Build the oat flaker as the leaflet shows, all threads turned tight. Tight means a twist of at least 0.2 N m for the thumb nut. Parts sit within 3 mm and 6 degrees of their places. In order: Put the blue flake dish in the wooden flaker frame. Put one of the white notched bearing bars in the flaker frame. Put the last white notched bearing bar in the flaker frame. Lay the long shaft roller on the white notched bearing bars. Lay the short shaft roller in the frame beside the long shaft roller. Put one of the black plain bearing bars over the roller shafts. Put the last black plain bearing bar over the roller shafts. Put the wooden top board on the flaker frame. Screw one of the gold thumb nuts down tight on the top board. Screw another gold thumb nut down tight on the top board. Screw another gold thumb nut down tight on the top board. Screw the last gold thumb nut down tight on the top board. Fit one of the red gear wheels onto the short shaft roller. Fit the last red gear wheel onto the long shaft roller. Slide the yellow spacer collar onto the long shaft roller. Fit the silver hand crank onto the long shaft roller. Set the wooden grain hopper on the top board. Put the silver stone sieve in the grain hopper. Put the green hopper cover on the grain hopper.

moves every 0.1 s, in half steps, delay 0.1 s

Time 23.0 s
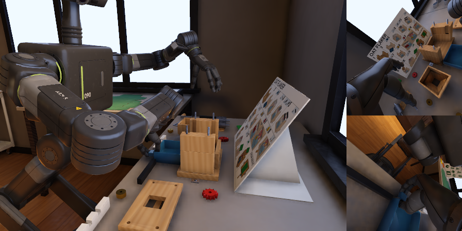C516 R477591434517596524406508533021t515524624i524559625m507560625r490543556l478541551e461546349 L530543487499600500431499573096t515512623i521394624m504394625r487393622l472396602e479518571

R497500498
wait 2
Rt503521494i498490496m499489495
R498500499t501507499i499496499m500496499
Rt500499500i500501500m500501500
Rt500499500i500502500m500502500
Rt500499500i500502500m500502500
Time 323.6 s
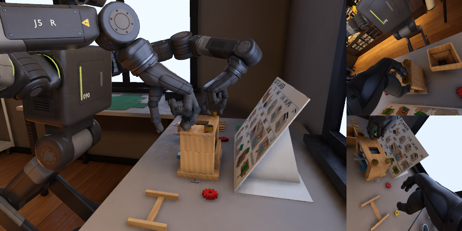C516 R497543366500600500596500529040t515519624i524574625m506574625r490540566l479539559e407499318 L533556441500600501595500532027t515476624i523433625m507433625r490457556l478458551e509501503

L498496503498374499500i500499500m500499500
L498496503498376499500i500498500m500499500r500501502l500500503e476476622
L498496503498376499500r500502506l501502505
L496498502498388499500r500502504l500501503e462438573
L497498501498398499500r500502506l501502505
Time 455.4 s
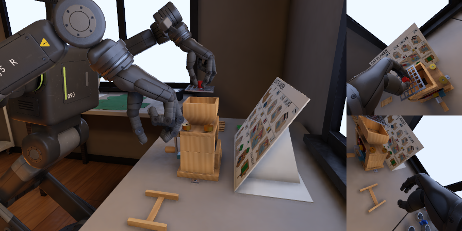C516 R489543350500600500596500530027t515526625i524568626m506568625r490540566l479539560e400531323 L520532425500600501403500525009t515466624i524443625m506442625r489458556l478458551e490485511

L500522490
L499508502
hold
hold
hold
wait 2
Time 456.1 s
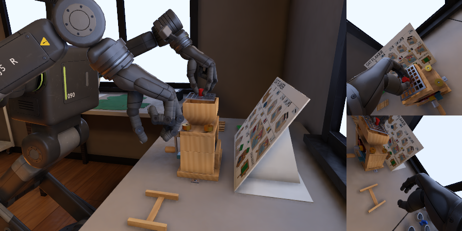C516 R489543350500600500595500530027t515526625i524568626m506568625r490540566l479539560e400531323 L520535424501600501403500525009t515466624i524443625m506442625r489458556l478458551e490487510

L498498506t500484494i498510496r500499499
hold
hold
hold
L499500502494496505500
L500504500492492509500
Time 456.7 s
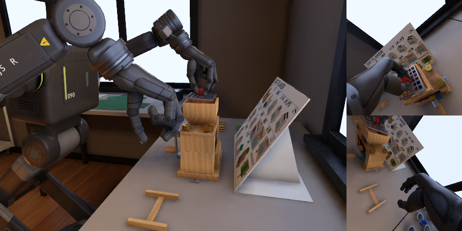C516 R489543350500600500595500530027t515526625i524568626m506568625r490540566l479539560e400531323 L520535424500600500403500525009t514467623i524444625m506442625r490457556l478458551e491487511

L499506502493492507500
L499506502t502483495
L502504504
L504504505
L503502507502500497500
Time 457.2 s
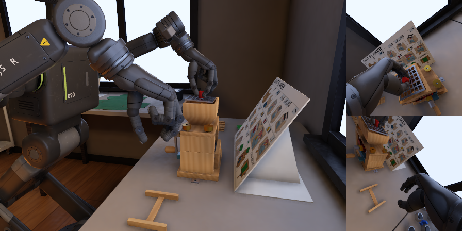C516 R489543350500600500595500530027t515526625i524568626m506568625r490540566l479539560e400531323 L520537424496600496402497521009t514467624i524444625m506442625r490457556l478458551e491489511

L498504503503500492500
L496506499503500492500
L494510498503500492500
hold
L498502503501500498500t503483494
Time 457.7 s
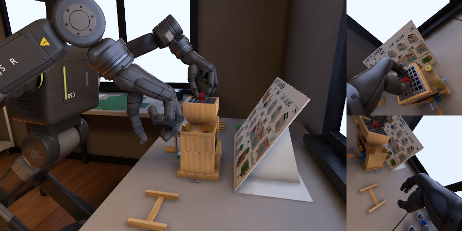C516 R489543350500600500595500530027t515526625i524568626m506568625r490540566l479539560e400531323 L520539424502600499402502521009t514467624i524444625m506442625r490457556l478458551e491489510

hold
hold
hold
L498508503
L498520503
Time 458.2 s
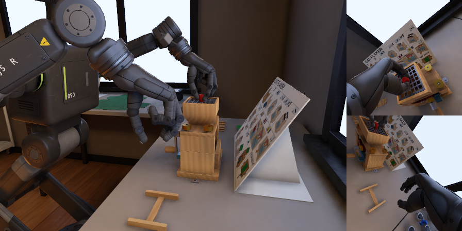C516 R489543350500600500595500530027t515526625i524568626m506568625r490540566l479539560e400531323 L520540424502600499402502521009t514467624i524444625m506442625r490457556l478458551e491489510

L498530503e504510498
L499532502e503510495
L497526501
L497516501
hold
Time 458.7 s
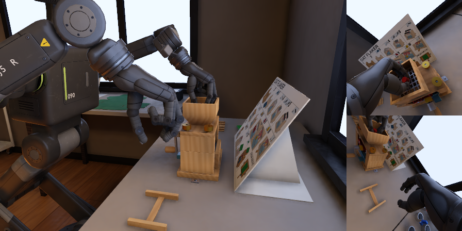C516 R489543350500600500595500530027t515526625i524568626m506568625r490540566l479539560e400531323 L520547424502600499402502521009t514467624i524444625m506442625r490457556l478458551e492492509

L498500503
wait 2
Lt503487496i498507498m500507497
Lt501496499i499502499m500502499
Lt500501500i500499500m500499500
Lt500501500i500499500m500499500
Lt500501500i500498500m500498500
Lt500502500i500498500m500498500
Lt500505500i500493500m500494500r500501501l500501501
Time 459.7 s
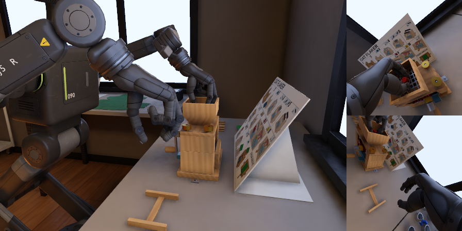C516 R489543350500600500595500530027t515526625i524568626m506568625r490540566l479539560e400531323 L520547424502600499402502521013t514469624i524441625m506439625r490457556l478458551e492492509

Lt501506500i500492500m500493500r500501502l500500503
Lt501503500m500493500r500502506l500501504
Lm500495500r500501504l501503504
L501496503l501502505
L501484503m500495501r500502503l501500503
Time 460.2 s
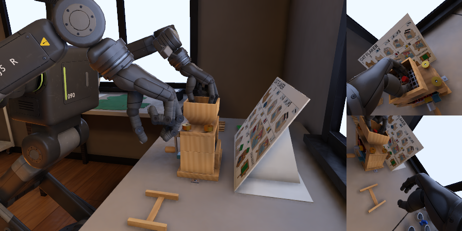C516 R489543350500600500595500530027t515526625i524568626m506568625r490540566l479539560e400531323 L520547424502600499402502521023t515472624i524433625m506434625r490459561l478461555e492492509

L501470503t500503501r500502503l500499503
L498456503r500501503l500500502
L498450503t500501500
L498454503t500499500m500502500r500499501l501501501
L499462502m500503500r500499501
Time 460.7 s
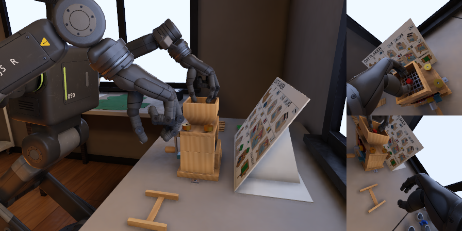C516 R489543350500600500595500530027t515526625i524568626m506568625r490540566l479539560e400531323 L520539424502600499402502521028t515474625i524433625m506429626r490461564l478461559e491488510

L499478502r500499501
Lr500499501
hold
Lr500500501
hold
L502492508t500504500i500496500m500496500
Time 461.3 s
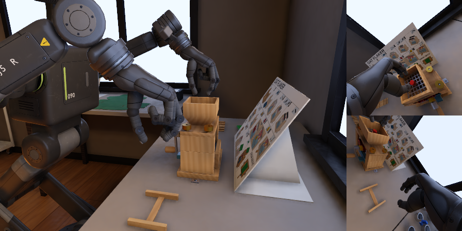C516 R489543350500600500595500530027t515526625i524568626m506568625r490540566l479539560e400531323 L520535424502600499402502521026t515474625i524433625m506432625r490460566l479461560e490487510

L510484521e496490512
L524478543500498500500i500496500e496490534
L540476569500496500500e496496555
L551484591500496500500e497508571
L559498601500496500500e495516581
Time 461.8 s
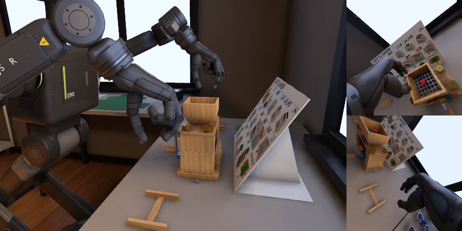C516 R488543350500600500595500530027t515526625i524568626m506568625r490540566l479539560e400531323 L528531437502600499402502519034t515477625i524428625m506428626r490460566l479461560e489487521

L561514605500496500500e493522580
L558528603501494503500
L559534601
L561540598500496500500
L562544596501494498500e489534555
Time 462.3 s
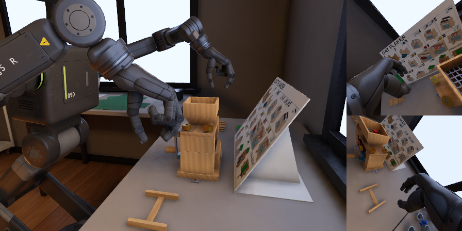C516 R489543350500600500595500530027t515526625i524568626m506568625r490540566l479539560e400531323 L544538463501600499401501515034t515477625i524428625m506428626r490460566l479461560e487495540

L564546593e490532546
L568550588500496500500e492532536
L568554584500496500500e493532527
L572560579500496500500
L574560573500496500500
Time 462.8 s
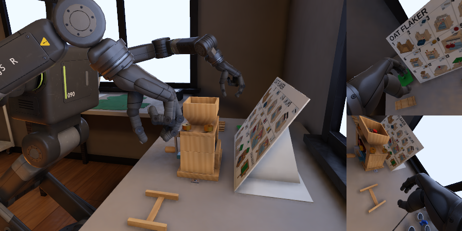C516 R489542350500600500595499530027t515526625i524568626m506568625r490540566l479539560e400530323 L562552485501600500401501512034t515477625i524428625m506428626r490460566l479461560e485503549

L576570570500494500500
L577572558
L574576548501496498500
L570578536501496498500
L557568523
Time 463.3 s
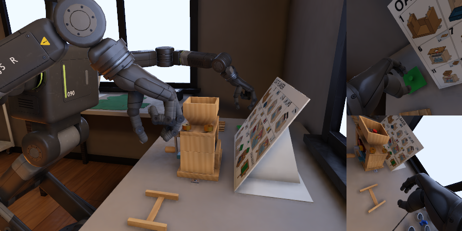C516 R489543350500600500595500530027t515526625i524568626m506568625r490540566l479539560e400530323 L581571500500600500400500508034t515477625i524428625m506428626r490460566l479461560e489515543

L540552513
L523528506
L509510501
hold
hold
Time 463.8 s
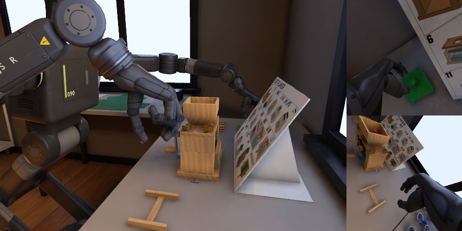C516 R489543350500600500595500530027t515526625i524568626m506568625r490540566l479539560e399530323 L587579502500600500400500507034t515477625i524428625m506428626r490460566l479461560e492520537

hold
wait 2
L498498499
L497498498
hold
hold
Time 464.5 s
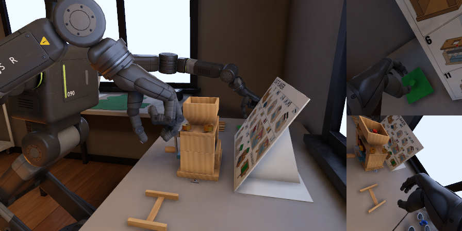C516 R489543350500600500595500530027t515526625i524568626m506568625r490540566l479539560e400530323 L587579501500600501400500507034t515477625i524428625m506428626r490460566l479461560e492520537

hold
L499506502
L499518502497500501500
L496528502
L496532502
L497532501
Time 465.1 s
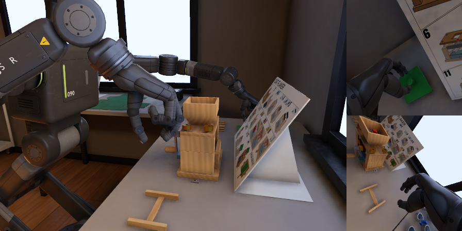C516 R489543350500600500595500530027t515526625i524568626m506568625r490540566l479539560e400530323 L587585501500600499400500507034t515477625i524428625m506428626r490460566l479461560e492523537

L497530501
L499522502
L497516501
L498506499
hold
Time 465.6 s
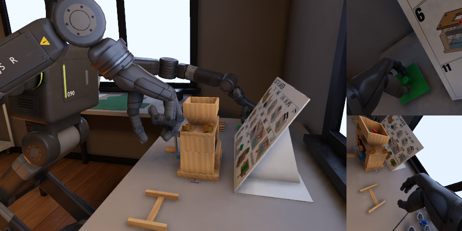C516 R489543350500600500595500530027t515526625i524568626m506568625r490540566l479539560e400530323 L587591501500600499400500507034t515477625i524428625m506428626r490460566l479461560e492526535

hold
L497498501
hold
Lt500493500i500505500m500505500
hold
Li500505500m500506500
Lt500495500i500505500m500506500
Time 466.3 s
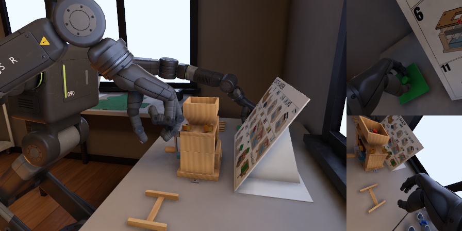C516 R489543350500600500595500530027t515526625i524568626m506568625r490540566l479539560e400530323 L587591501500600499400500507023t515471625i524433625m506433626r490460566l479461560e492526535

Lt500495500i500505500m500506500
Lt500495500i500505500m500506500
Lt500500499i500506500m500501500
Lt500498499i500502500m500502499
Lt501489497i499503499m500505498r500500499l500500499
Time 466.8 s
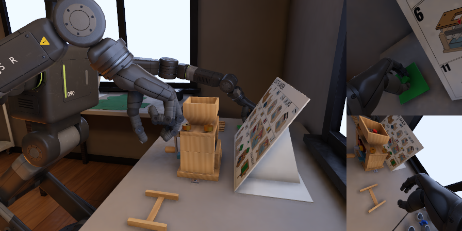C516 R489543350500600500595500530027t515526625i524568626m506568625r490540566l479539560e400530323 L587591501500600499400500507017t515470625i524439626m506438626r490460566l479461560e492526535

Lt502481495i499505498m500508497r500500497l501500497
hold
Lt501484495i499507497r500500497
L499492502t501485495r500500497l501500497
L499480502m499508496
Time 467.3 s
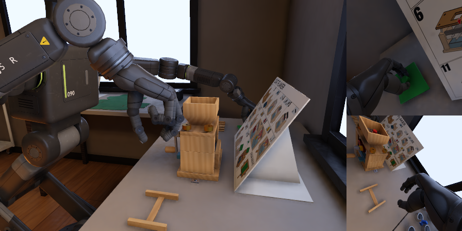C516 R489543350500600500595500530027t515526625i524568626m506568625r490540566l479539560e400530323 L587591501500600499400500507014t515467625i524438625m506438626r490460562l479461556e492526535

L499468502r500500497
L497464501r500500497l500500498
L497472501t501484495m500509497l500500498
Lt501482494i499508498m500510496r500499497l500499498
L499494502t501480493i498509497
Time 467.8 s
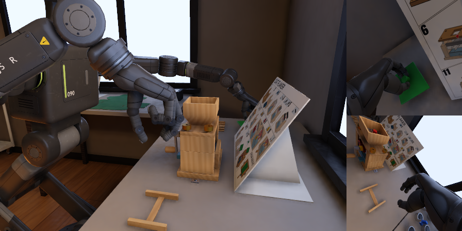C516 R489543350500600500595500530027t515526625i524568626m506568625r490540566l479539560e400530323 L587584501500600499400500507013t515467624i524439625m506438626r490460558l479461553e492523537

Li498510497m500511495l500499499
Lr499499499l500499499
L496494502t502480493
L487484505
L476468510r500498499l500499499
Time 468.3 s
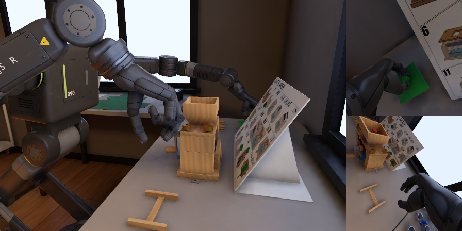C516 R489543350500600500595500530027t515526625i524568626m506568625r490540566l479539560e400530323 L586583502500600499400500507013t515467624i524439625m506438626r490459557l478459552e491522538

L458444515e481462552
L440426517500502500500e471450567
L427412508500504500500
L420410496
L420410479501506503500
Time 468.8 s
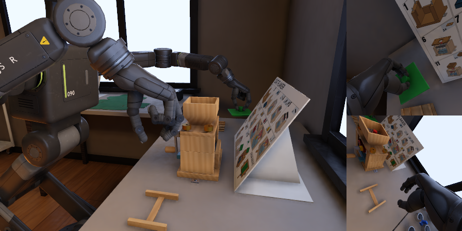C516 R488543351500600500595500530027t515526625i524568626m506568625r490540566l479539560e399530323 L571565503501600500400501509013t515467624i524439625m506438626r490457556l478458551e483512554

L423414464501508503500
L427418444499508502500
L429426434499506502500
L434430423501506503500e505460482
L439434416502506501500
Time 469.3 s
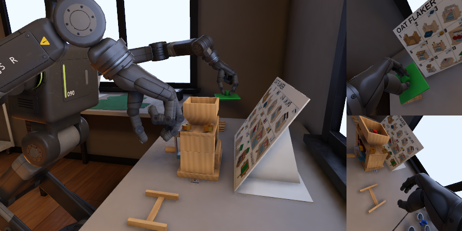C516 R489543350500600500595500530027t515526625i524568626m506568625r490540566l479539560e400530323 L553546489500600499401500515013t515467624i524439625m506438626r490457556l478458551e481504557

L442436411500506500500
L444444408499506502500
L445444404499506502500e522464440
L449450401500506500500e521458432
L448454399500506500500e518460428
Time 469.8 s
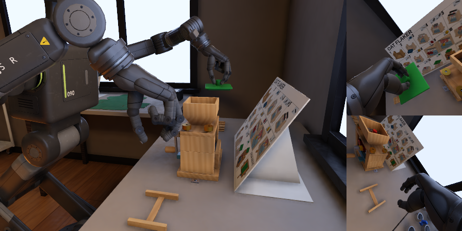C516 R489543350500600500595500530027t515526625i524568626m506568625r490540566l479539560e400530323 L539532465500600500402500520013t515467624i524439625m506438626r490457556l478458551e486494543

L450458397500506500500e517462419
L448468396
L451476395500504500500
L451492398500506500500
L452506404e506488417
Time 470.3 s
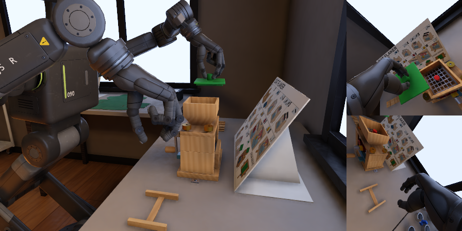C516 R489543350500600500595500530027t515526625i524568626m506568625r490540566l479539560e400530323 L527525437500600500403500525013t515467624i524439625m506438626r490457556l478458551e490487522

L460522424e504496435
L472530446497502501500e504504449
L484530474e504510476
L495516494e504510491
L499504502
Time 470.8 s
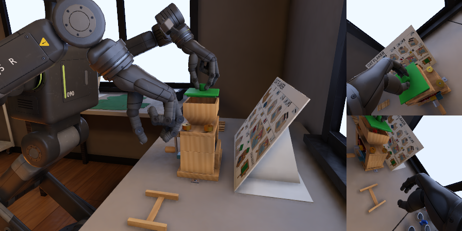C516 R489543350500600500595500530027t515526625i524568626m506568625r490540566l479539560e400530323 L521531424499600499403500526013t515467624i524439625m506438626r490457556l478458551e491487511

L498502503
hold
hold
hold
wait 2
L498498506
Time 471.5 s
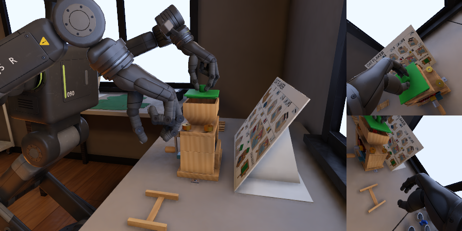C516 R489543350500600500596500530027t515526625i524568626m506568625r490540566l479539560e400530323 L521532424499600499403500526013t515467624i524439625m506438626r490457556l478458551e491488511

hold
hold
hold
L497504501497504493500
L494510501492508490500
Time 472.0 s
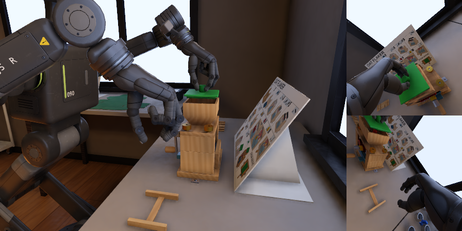C516 R489543350500600500595500530027t515526625i524568626m506568625r490540566l479539560e400530323 L521532424501600499404501527013t515467624i524439625m506438626r490457556l478458551e491488512

L496512502493506493500
L498510503
L499506502498500499500
L498502503
L495498507
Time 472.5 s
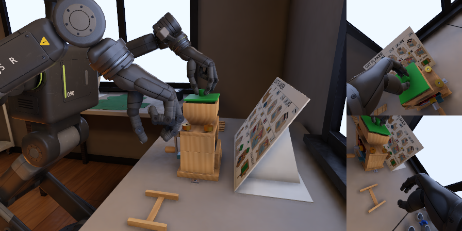C516 R489543350500600500595500530027t515526625i524568626m506568625r490540566l479539560e400530323 L520535424504600495405506529013t515467624i524439625m506438626r490457556l478458551e492490514

L494498508
L497500505503500499500
L501500503506500502500
L500502500507500505500t501480493
L500502500507500505500
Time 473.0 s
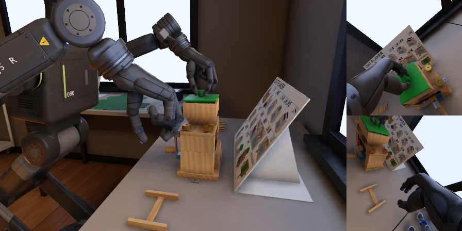C516 R489543350500600500595500530027t515526625i524568626m506568625r490540566l479539560e400530323 L520536425503600498404503529013t515467624i524439625m506438626r490457556l478458551e492490513

L500502500
L501502503
L501502503
hold
hold
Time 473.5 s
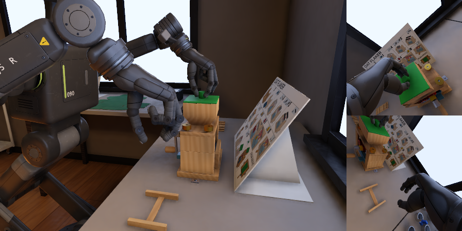C516 R489543350500600500595500530027t515526625i524568626m506568625r490540566l479539560e400530323 L520537424502600500404502530013t515467624i524439625m506438626r490457556l478458551e492490512

L498500503t500485495i499507498m500508497
Lt500495499i500502499m500503499
Lt500501500i500499500m500499500
Lt500501500i500499500m500499500
Lt500502500i499498500m500498500
Lt500502500i500498500m500498500
Lt500506500i500494500m500495500r500501501l500501501
Lt500507500i500493500m500494500r500503503
Li500495500r500502506l501502505
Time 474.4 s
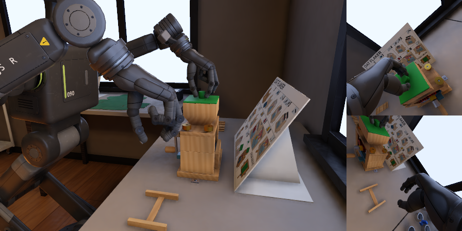C516 R489543350500600500595500530027t515526625i524568626m506568625r490540566l479539560e400530323 L520537424502600500404502530024t515472625i524433625m506433626r490458556l478459551e492490512

Lr500501504l501501504
Lr500500503
Lm500500499r500500502l501502503
L499494502r500500502l501501503
L499486502r500500502
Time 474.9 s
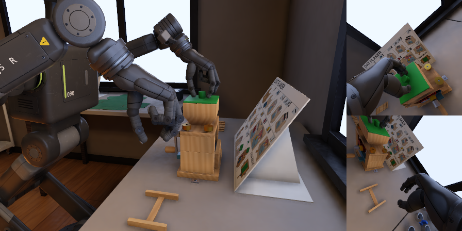C516 R489543350500600500595500530027t515526625i524568626m506568625r490540566l479539560e400530323 L520537424502600500404502530031t515477625i524430625m506430625r490460563l479462557e492490512

L499476504r500500502
L501460513500504500500r500500502l500500501
L503448527500508500500r500500502l500500501
L507456556500516500500l500500501e491486559
L512474584500522500500
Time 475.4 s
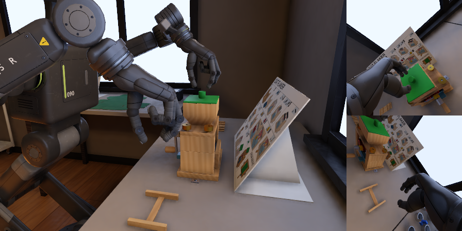C516 R489543350500600500595500530027t515526625i524568626m506568625r490540566l479539560e400530323 L521528430502600501406502535032t515477625i524430625m506430625r490460566l479461559e490487518

L517494609499526502500
L516510618501528503500
L516520621502526501500e471540619
L517522619502524501500e461536612
L516524618502524501500
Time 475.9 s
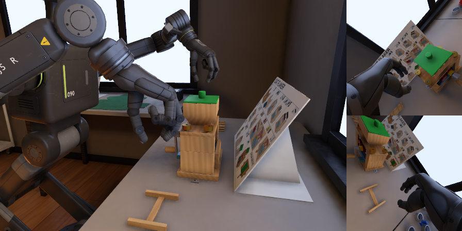C516 R489543350500600500595500530027t515526625i524568626m506568625r490540566l479539560e400530323 L526530459501600501417501556032t515477625i524430625m506430625r490460566l479461559e484495548

L516528618499526502500
L514538610499526502500
L513544597500524500500
L510540570502518501500
L505530542502510501500
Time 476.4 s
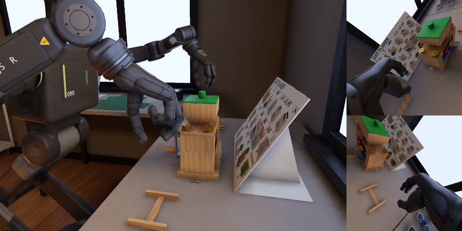C516 R489543351500600500595500530027t515526625i524568626m506568625r490540566l479539560e400530323 L529540485501600500430500572032t515477625i524430625m506430625r490460566l479461559e472507568

L501516520
L498504506500502500500
hold
hold
L499498502
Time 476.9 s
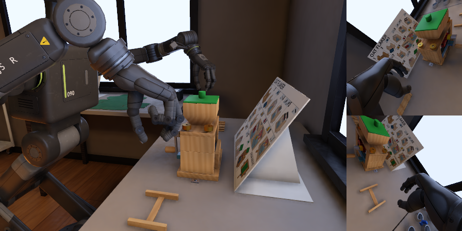C516 R489543350500600500595500530027t515526625i524568626m506568625r490540566l479539560e400530323 L530542487500600500432500573032t515477625i524430625m506430625r490460566l479461559e471508569

hold
hold
hold
hold
hold
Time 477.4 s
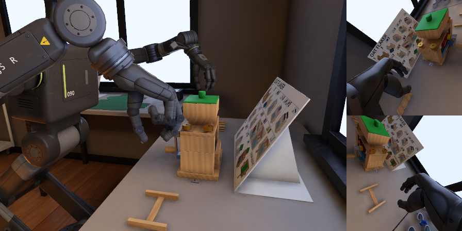C516 R489543350500600500595500530027t515526625i524568626m506568625r490540566l479539560e400530323 L530543487500600500432500573032t515477625i524430625m506430625r490460566l479461559e471508569

done
